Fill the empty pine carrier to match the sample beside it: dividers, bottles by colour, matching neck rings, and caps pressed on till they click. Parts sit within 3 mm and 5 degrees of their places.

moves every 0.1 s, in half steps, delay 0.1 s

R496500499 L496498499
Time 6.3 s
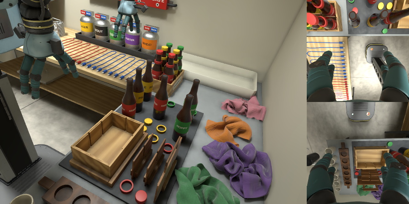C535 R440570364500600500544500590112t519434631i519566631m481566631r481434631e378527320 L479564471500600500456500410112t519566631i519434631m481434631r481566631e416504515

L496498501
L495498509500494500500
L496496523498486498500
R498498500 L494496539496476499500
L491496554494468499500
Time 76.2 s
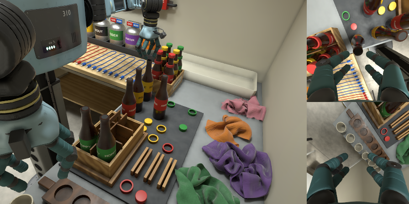C535 R462573299500600500590500543043t519471631i519530631m481530631r481471631e388537295 L504587466500600500429500429036t519526631i519474631m481474631r481526631e470543533

L498572502
L496574503
L496566503
L496552501t500495500i500506500m500506500r500494500
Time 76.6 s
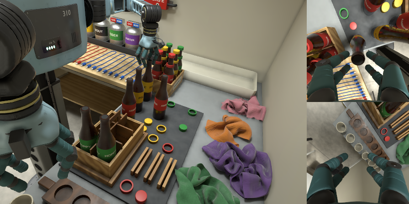C535 R462573299500600500590500543043t519471631i519530631m481530631r481471631e388537295 L504598466500600500430500429036t519526631i519474631m481474631r481526631e469543534

L498534500t500498500i500503499m500503499r500497499
L498520500t500493499i500513497m500512497r500488497
Lt500496500i500505500m500505500r500495500
L498504500
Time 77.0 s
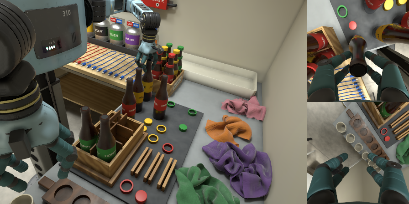C535 R462573299500600500590500543043t519471631i519530631m481530631r481471631e388537295 L504603466500600500429500429025t519521631i519480630m481482630r481518630e469543534

Lt500502501i500497501m500502502r500498502
Lt500496498i500509497m500506498r500494498
Lt500488496i500520492m500517493r500483493
Lt500481492i500530486m500525486r500475486
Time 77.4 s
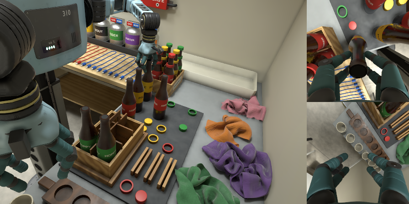C535 R462573299500600500590500543043t519471631i519530631m481530631r481471631e388537295 L504603466500600500429500429024t519521630i519480631m481488629r481512629e469543534

Li500528487m500520489r500480489
Lt500481493i500529487m500515492r500485492
L498494500m500514493r500486493
L498476500
L498450500
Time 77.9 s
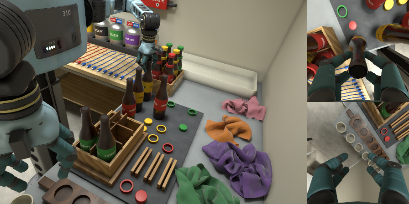C535 R462573299500600500590500543043t519471631i519530631m481530631r481471631e388537295 L504602466500600500429500429023t519519630i519480631m481495626r481505626e469543534

L498412500
L498380500
L498358500
L498346500
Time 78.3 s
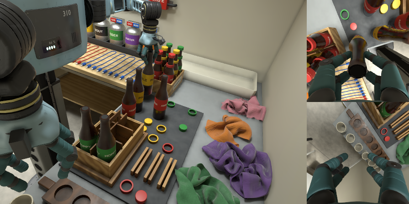C535 R462573299500600500590500543043t519471631i519530631m481530631r481471631e388537295 L504587466500600500430500429023t519519630i519480631m481495626r481505626e469542534

L498342500
L496348499
L493378495
L490412491
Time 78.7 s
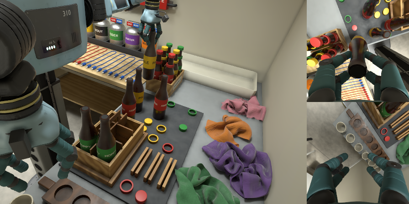C535 R462573299500600500590500543043t519471631i519530631m481530631r481471631e388537295 L504564466501600500430500429023t519519630i519480631m481495626r481505626e476540530

L490440488500502502500e533480478
L492452487e525480482
L492458489e519476483
L492460489i500530485e514474486
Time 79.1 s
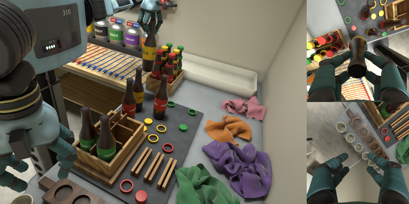C535 R462573299500600500590500543043t519471631i519530631m481530631r481471631e388537295 L503556464500600500429500430023t519519630i519480631m481495626r481505626e481537527

L492460489e503460491
L488454478e506444485
L475440449e515420469
L460434417500502498500e526402449
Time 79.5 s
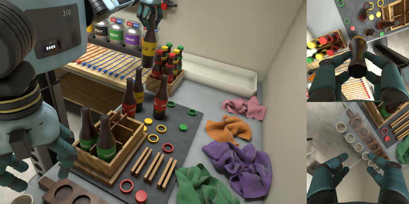C535 R462573299500600500590500543043t519471631i519530631m481530631r481471631e388537295 L501549460499600500429499430023t519519630i519480631m481495626r481505626e482529525

L447444387e531390430
L438462370e531390416
L434480361500502500500e531396404
L432492359498504500500e527404394
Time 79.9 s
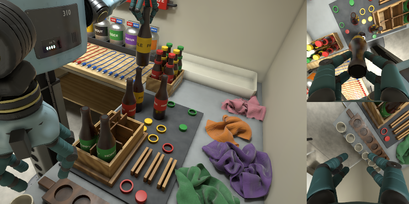C535 R462573299500600500590500543043t519471631i519530631m481530631r481471631e388537295 L493542442501600501428501431023t519519630i519480631m481495626r481505626e487512513

L432498357e523414385
L432500357496504503500e516422376
L430502358496504503500e511430368
L432504357e503438362
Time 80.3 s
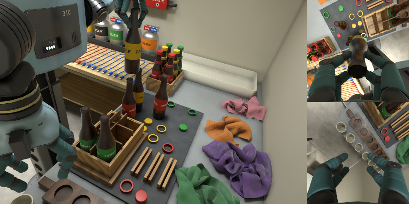C535 R462573299500600500590500543043t519471631i519530631m481530631r481471631e388537295 L484542420500600502427501432023t519519630i519480631m481495626r481505626e490499495

L429504356496504501500e495448359
L432508357496504501500e488460356
L432518359e484474357
L435538367496504501500e483488363
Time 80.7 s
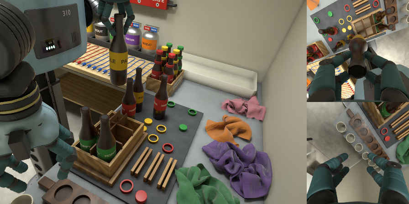C535 R462573299500600500590500543043t519471631i519530631m481530631r481471631e388537295 L474543398500600502426502433023t519519630i519480631m481495626r481505626e488491472

L442566384e488502376
L452586409496504501500e493514400
L468588442494504501500e503518431
L481572471e508518460
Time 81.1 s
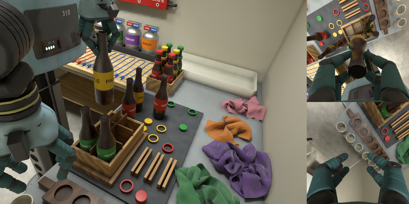C535 R462573299500600500590500543043t519471631i519530631m481530631r481471631e388537295 L467554382500600502425502434023t519519630i519480631m481495626r481505626e486492455

L490546489e507512483
hold
hold
hold
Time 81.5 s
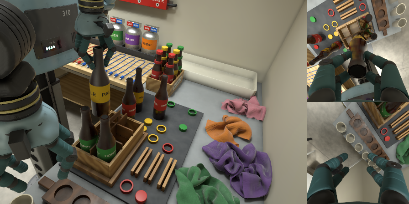C535 R462573299500600500590500543043t519471631i519530631m481530631r481471631e388537295 L466560380500600500424500434023t519519630i519480631m481495626r481505626e487493453

hold
hold
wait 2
L499498506
hold
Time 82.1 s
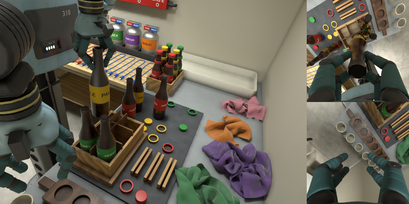C535 R462573299500600500590500543043t519471631i519530631m481530631r481471631e388537295 L466560380500600500424500435023t519519630i519480631m481495626r481505626e487493453

hold
hold
L498502502502500498500
L498510502504500497500
L498526502
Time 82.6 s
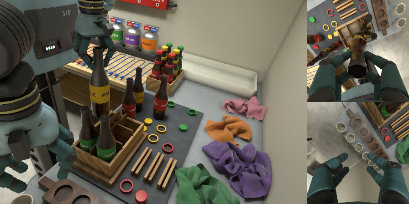C535 R462573299500600500590500543043t519471631i519530631m481530631r481471631e388537295 L466561380500600500424500435023t519519630i519480631m481495626r481505626e487493452

L498544502
L498570502
L498590502t500483494
L499606504e511524470
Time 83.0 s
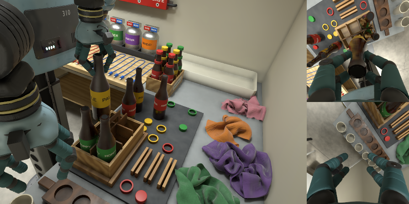C535 R462573299500600500590500543043t519471631i519530631m481530631r481471631e388537295 L466568380501600502424502435023t519519630i519481631m481495626r481505626e488495450

L499614504
L497614505
L497610505
L497596505
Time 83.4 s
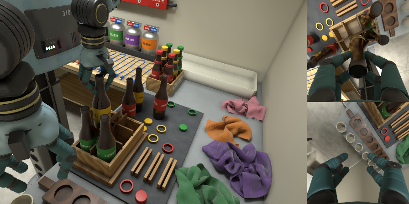C535 R462573299500600500590500543043t519471631i519530631m481530631r481471631e388537295 L466586380501600502424502435023t519520630i519481631m481495626r481505626e490500444

L499578504
L499556504
L499536504
L499520504
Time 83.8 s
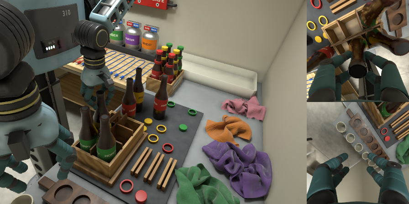C535 R462573299500600500590500543043t519471631i519530631m481530631r481471631e388537295 L466598380501600502424502435023t519520630i519481631m481495626r481505626e491504440

hold
hold
hold
hold
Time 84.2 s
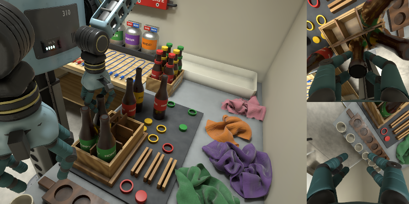C535 R462573299500600500590500543043t519471631i519530631m481530631r481471631e388537295 L466600380501600502424502435023t519520630i519481631m481495626r481505626e491504439

L498500502
L498502502
L498504502
L498508502t500486495i500524489m500511494r500489494
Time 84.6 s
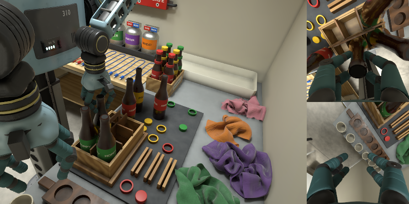C535 R462573299500600500590500543043t519471631i519530631m481530631r481471631e388537295 L465600380501600502424502435023t519520630i519481631m481495626r481505626e491504439

Lt500495499i500508497m500504498r500496498
Lt500501500i500499500m500499500r500501500
Lt500503500i500497500m500497500r500503500
Lt500505500i500496500m500495500r500505500
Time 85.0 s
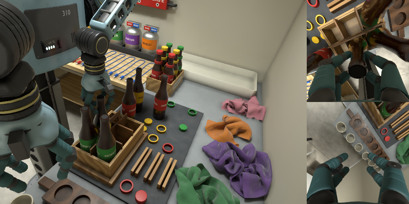C535 R462573299500600500590500543043t519471631i519530631m481530631r481471631e388537295 L465601380501600501424502435026t519521630i519479631m481493627r481507627e491505439

Lt500507500i500495500m500487502r500513502
Lt500504500m500486503r500514503
Lt500500501i500499500m500487503r500513503
Lm500492502r500508502
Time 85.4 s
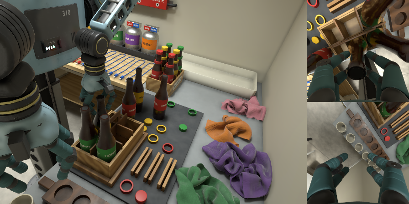C535 R462573299500600500590500543043t519471631i519530631m481530631r481471631e388537295 L465601380501600502424502435037t519527630i519474631m481482629r481518629e491505438

Lm500495502r500505502
hold
hold
L499476504r500501500
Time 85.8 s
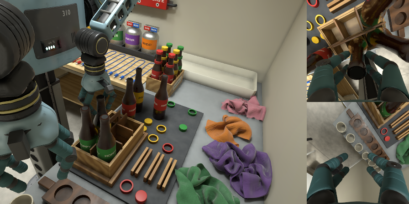C535 R462573299500600500590500543043t519471631i519530631m481530631r481471631e388537295 L465601380501600502424502435034t519525631i519475631m481475631r481525631e491505438

L499450504t500501500i500499500m500499500r500501500e495480519
L499410504e492466536
L501382506
L510378521
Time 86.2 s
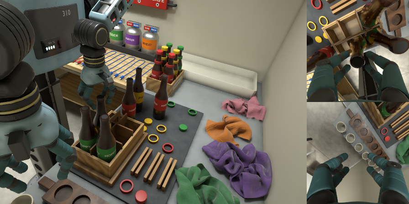C535 R462573299500600500590500543043t519471631i519530631m481530631r481471631e388537295 L466591380501600501424502435036t519526631i519474631m481474631r481526631e490500443

L521390541
L539428575
L556466604500502502500e526492619
L568498627e531504635
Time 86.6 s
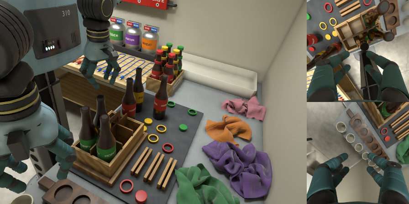C535 R462573299500600500590500543043t519471631i519530631m481530631r481471631e388537295 L470577389501600501424501435036t519526631i519474631m481474631r481526631e492496457

L571514636
L569522634500500502500
L563526625
L547530598500500500500
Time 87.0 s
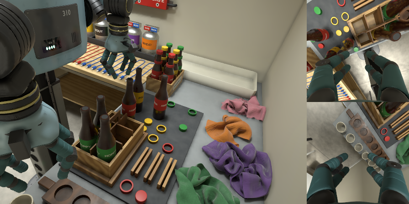C535 R462573299500600500590500543043t519471631i519530631m481530631r481471631e388537295 L482580408500600500424500435036t519526631i519474631m481474631r481526631e496500480

L532532568
L516526538
L507516519
hold
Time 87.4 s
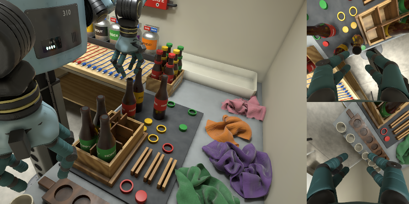C535 R462573299500600500590500543043t519471631i519530631m481530631r481471631e388537295 L486584417500600499424500435036t519526631i519474631m481474631r481526631e497504488

hold
hold
hold
L499510504e499498494
L496522503e502500489
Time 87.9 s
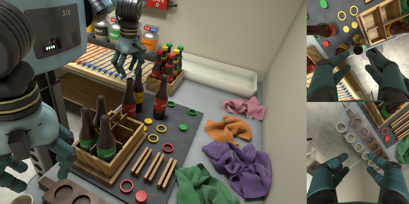C535 R462573299500600500590500543043t519471631i519530631m481530631r481471631e388537295 L486585417500600500424500435036t519526631i519474631m481474631r481526631e497504488

L496544503e509506482
L498560502e516512475
L498572502e521518470
L498574502e521520468
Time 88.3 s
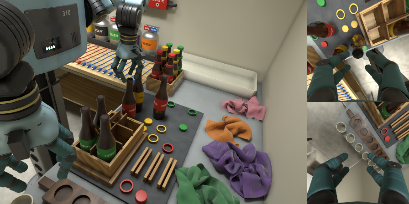C535 R462573299500600500590500543043t519471631i519530631m481530631r481471631e388537295 L486593417500600500424500435036t519526631i519474631m481474631r481526631e499505485

L499566504e517518471
L497552505t500494500i500506500m500506500r500494500
L498534502i500511500m500510500r500490500
L498520502t500494500i500510500m500505500r500495500
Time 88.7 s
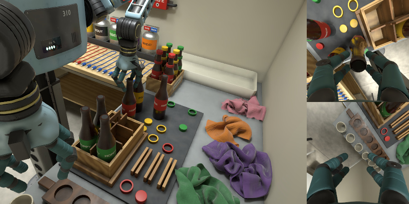C535 R462573299500600500590500543043t519471631i519530631m481530631r481471631e388537295 L486602417500600500424500435028t519522631i519478631m481478631r481522631e501508481

L498510502t500494500i500505500m500505500r500495500
Lt500495498i500506498m500505498r500495498
L498504502t500488495i500517493m500516494r500484494
Lt500482492i500528487m500524488r500476488
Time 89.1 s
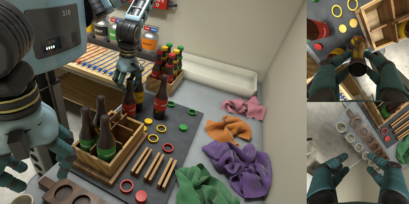C535 R462573299500600500590500543043t519471631i519530631m481530631r481471631e388537295 L485603417500600500424500435024t519520631i519480631m481486630r481514629e501508481

Lt500481492i500530486m500523488r500477488
Lt500480492i500530486m500515492r500485492
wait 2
L500482502
L498460502
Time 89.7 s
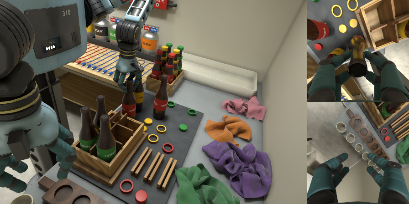C535 R462573299500600500590500543043t519471631i519530631m481530631r481471631e388537295 L485603417500600500424500435022t519519630i519480631m481494626r481505626e501508481

L498424498
L493394495
L488374486e467464524
L480368475e469460507
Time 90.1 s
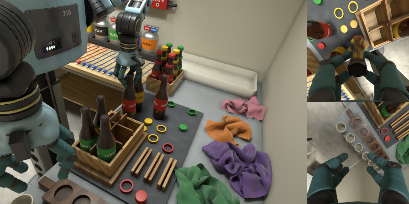C535 R462573299500600500590500543043t519471631i519530631m481530631r481471631e388537295 L485592416500600500424500435022t519519630i519480631m481494626r481505626e498504486

L471372460500498502500e469456483
L465382447
L459398438
L457412434
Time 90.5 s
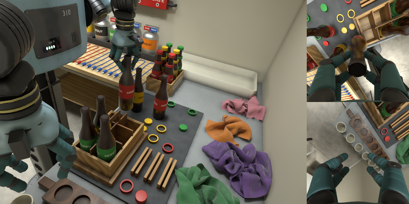C535 R462573299500600500590500543043t519471631i519530631m481530631r481471631e388537295 L482573410500600500424500435022t519519630i519480631m481494626r481505626e493498482

L454426433
L457436436
L465458451
L477480469
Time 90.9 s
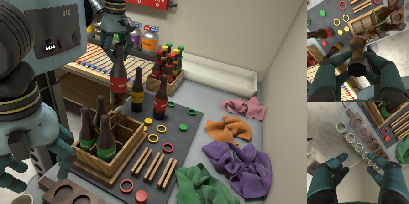C535 R462573299500600500590500543043t519471631i519530631m481530631r481471631e388537295 L475561400500600500424500435022t519519630i519480631m481494626r481505626e490493472

L488496486500498500500
L493500497e494494489
Le495496495
hold
